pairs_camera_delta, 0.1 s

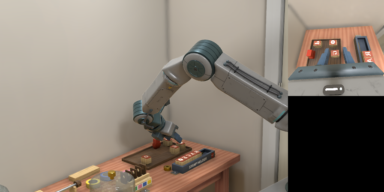R 112 159 1791, 52 47 72, 76 14 -63, 41. Camera 686, -3 -97 -25

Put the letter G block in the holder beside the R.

position x=-4 y=+0 z=+3 rotation rx=+0.1 ry=-0.3 rz=+0.0
